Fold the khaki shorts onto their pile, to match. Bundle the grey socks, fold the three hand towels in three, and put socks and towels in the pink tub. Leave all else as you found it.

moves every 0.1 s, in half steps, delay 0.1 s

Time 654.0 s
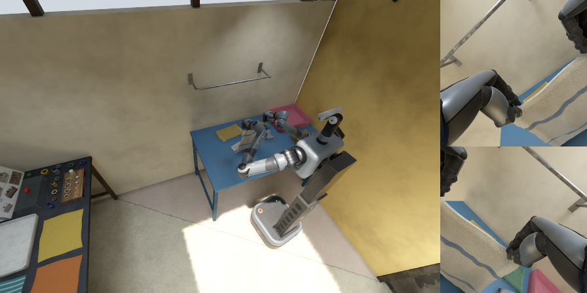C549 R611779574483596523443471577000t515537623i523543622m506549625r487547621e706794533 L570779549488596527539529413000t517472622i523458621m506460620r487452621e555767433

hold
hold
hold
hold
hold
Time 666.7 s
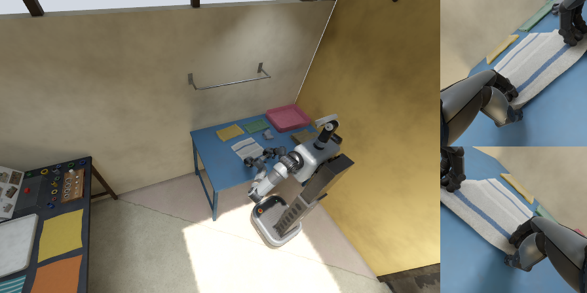C549 R630863540495600506441492580024t517528624i525568625m506568625r486568621e737817503 L587864514497600507541507409026t517475623i525432625m506432624r486432621e576796404

Rt500505500i499493500r500495500 Li500505500m500505500r500504500
Rt500505500i499493500m500495500r500495500 Lt500497500i500505500r500504500
Rt500506499i499492499m500494499r500495500 Li499506500m500505501r500504500
Rt500506500i500497499m500494500r500495500 Lt500497501i499506500m500505500r500504500
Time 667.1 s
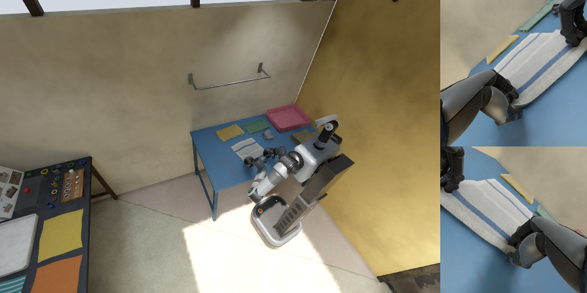C549 R630863540495600507441492580015t517532624i525564626m506564625r486562621e737817503 L587864514497600507541507409020t517472623i525436625m506436625r486436621e576796404

Rt499506500i500498499m500494500r500495500 Lt500497501i499506500m500505500r500504500
Rt499506500m500495500r500495500 Lt500496500i499507499m500506499r500504500
Rt499508499m500499499r500495500 Lt500494500i499508499m500505500r500504500
R503512498t500507498i500496499m500497499 Lt500494500i499508499m500505500r500504500
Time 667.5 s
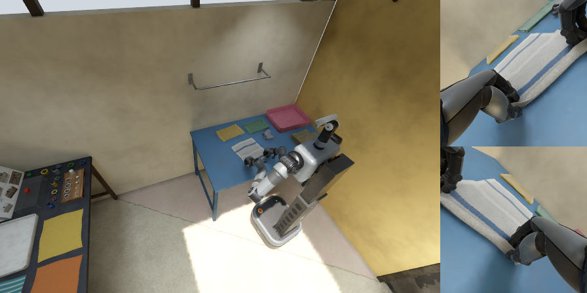C549 R630863540495600506441492580009t517536625i525563625m506560626r487556621e736817503 L587864514497600507541507409011t517469624i525441625m506441625r486441621e576796404

Rt502522491i499487496m500492497 Lt500495500i499507500m500505500r500504500
Rt504535482i498479492m500487495 Lt500493500i499507499m500506500r500505500
Rt505538478i498477490m500486494r500499500 Lt500492499i499508498m500501499r500505500
Lt500492498m500503499r501506500
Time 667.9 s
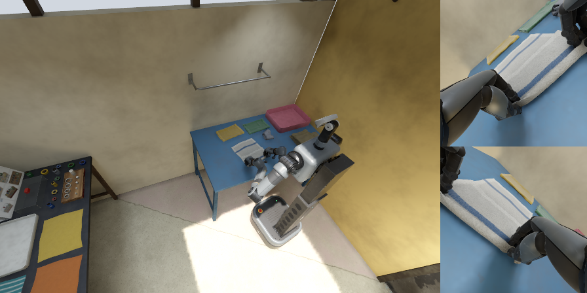C549 R630863540495600506441492580000t517543623i525560624m506559625r487554621e736817503 L587864514497600507541508409004t517466625i524446626m506444626r487447621e576796404

Lt502476491i499516494m500508496r500505500
Lt505463482i498525489m500513495
Lt506457476i498528486m500515493
hold
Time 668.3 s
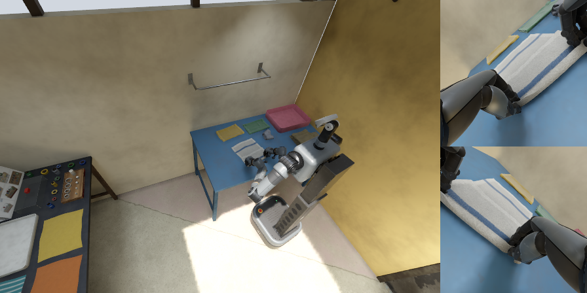C549 R630863540495600506441492580000t517544623i525560624m506559624r487553621e736817503 L587864514497600507541507409001t517464624i524448625m506445625r487452621e576796404

hold
R502510499 Li498528486
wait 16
R503502501 L496500498
R501490502 L496488501
R497476507 L493472504
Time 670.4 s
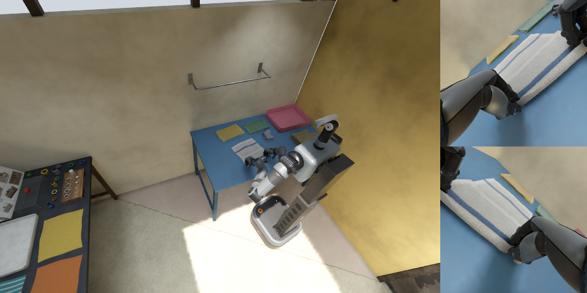C549 R630862540495600506441492580000t517544623i525560624m506559625r487553621e736817503 L587863514497600506541507409000t517463624i524447626m506445625r487452621e576796404

R495462510i498478490 L494458509
R495458515e492498517 L493454514e478482510
R492458517e489498519 L491456515e478482514
R491466515e487500516 L491466515
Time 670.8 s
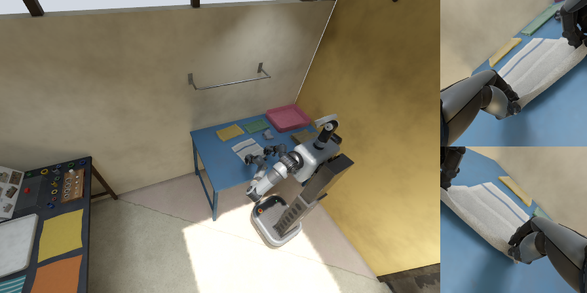C549 R629855542496600506441493580000t517544622i525559624m506558625r487553621e735817505 L586855516497600506541507409000t517463624i524447626m506446625r487452621e572793405

R492476513 L492478513
R495488508 L494488506
hold
L502500499
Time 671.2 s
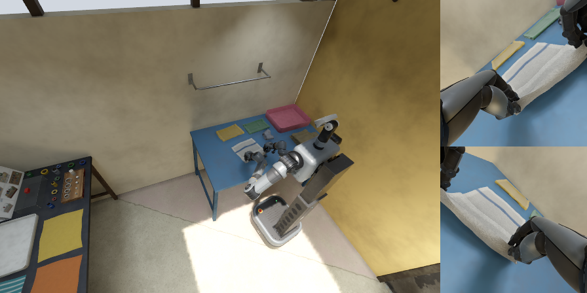C549 R628850545496600506441493580000t517544622i525559624m506558625r487553621e733817507 L584850519497600506541506409000t517463624i524447626m506446625r487452621e570792407

hold
R500500500
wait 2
R501500502
hold
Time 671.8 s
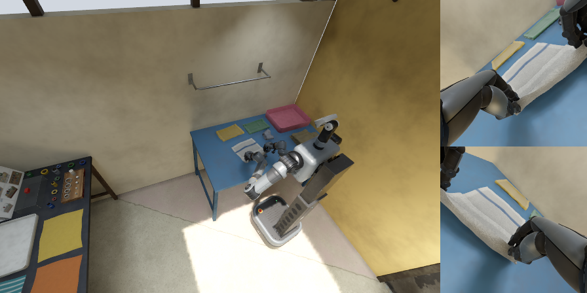C549 R628850545496600506441493580000t517544622i525559624m506558625r487553621e733817507 L584850518497600506541506409000t517463624i524447626m506446625r487452621e570792407

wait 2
R496496505 L495494503
R492488513 L492488510
R487480520 L488480515
R485474524 L486474519
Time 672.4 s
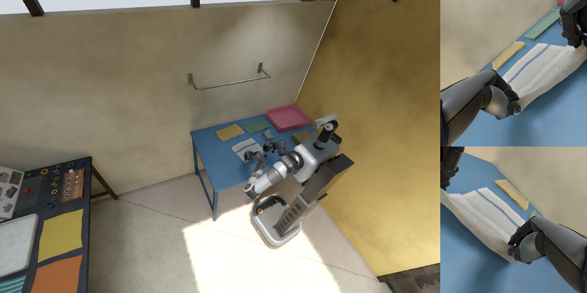C549 R627849546496600506441493580000t517544622i525559624m506558625r487553621e731817508 L584849519497600506541507409000t517463624i524447626m506446625r487452621e569792408

R483472525 L485472521
R484470527 L485470524
R486470526 L485470524
R488470525 L486470523
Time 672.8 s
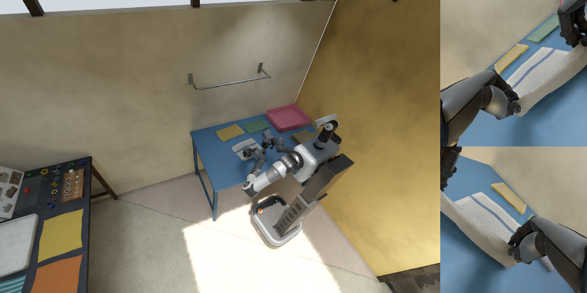C549 R623843552496600506441493580000t517544622i525559624m506558625r487553621e726817512 L580843524497600506541506409000t517463624i524447626m506446625r487452621e567791412

R488470525 L488470525
R488470525 L486470526
R486468526 L486470526
R486466526498502501500 L486468526e483484525
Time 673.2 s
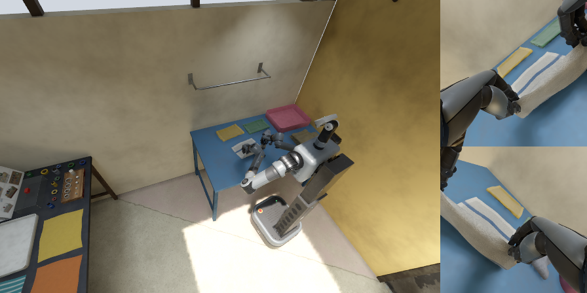C549 R620836557496600506441493580000t517544622i525559624m506558625r487553621e722816516 L577836530497600506541506409000t517463624i524447626m506446625r487452621e564789417

R484466527 L483466525499500498500e483484528
R486472526499500498500 L485470524497500499500
R488492525498500497500 L486492523497502499500
R488514522496500498500 L488514522496502498500
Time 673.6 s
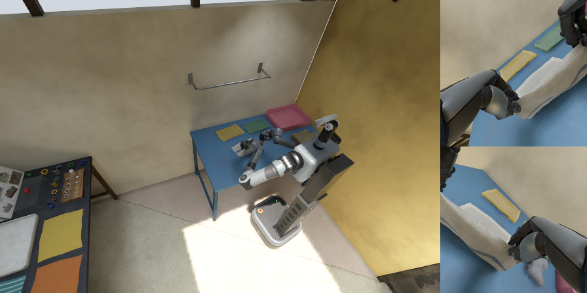C549 R617830563497600505441494581000t517544622i525559624m506558625r487553621e716814521 L574829535498600505541505409000t517463624i524447626m506446625r487452621e561787423

R486524523 L486526523496500498500
R486526526497500499500 L485528524
R484524530 L484524530497500499500
R483522533496500498500e484488520 L482522531
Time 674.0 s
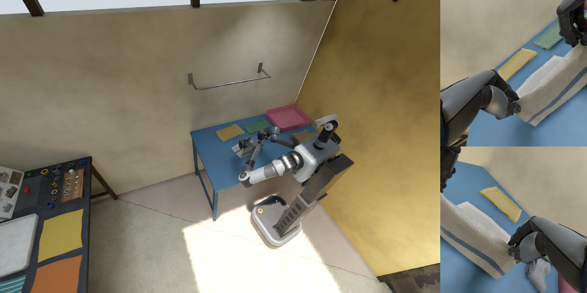C549 R614834568498600502441497581000t517544622i525559624m506558625r487553621e712813523 L571834541499600502541503409000t517463624i524447626m506446625r487452621e561789428

R483520533496500498500 L483520533496500498500
R483520533496500498500 L482520531496500498500
R485522531496500498500 L482520531496500498500
R485520529496500498500 L483522528494500499500
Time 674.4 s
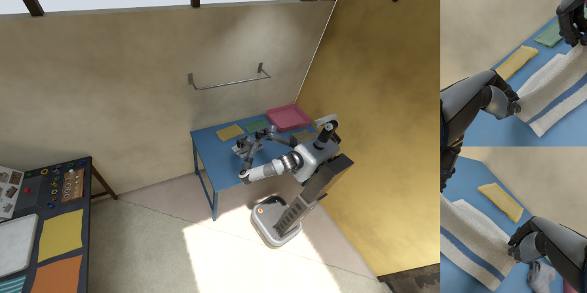C549 R610839575500600499441501581000t517544623i525559624m506558624r487553621e708810527 L567839548500600499541499409000t517463624i524447626m506446625r487452621e562790436

R488518525 L486518523
R490512518 L489512517
R497506507500500500500 L494506509500500500500
R500500500
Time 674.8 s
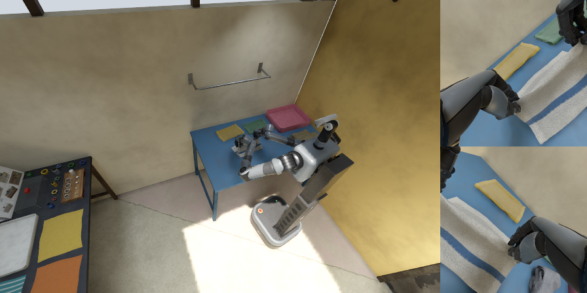C549 R607843580502600497441503581000t517544623i525559624m506558624r487553621e704808529 L564843553501600497541496409000t517463624i524447626m506446625r487452621e563791442

R500498500500500500500
hold
hold
hold
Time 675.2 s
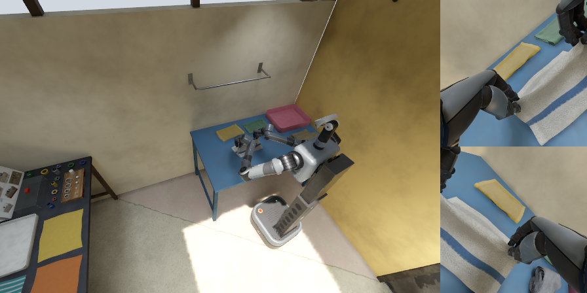C549 R607843581502600497441503581000t517544623i525559624m506558624r487553621e704808530 L564843553501600497541496409000t517463624i524447626m506446625r487452621e563791442

R502500499
hold
R499502503 L498502501
R497506509499500498500 L495506508
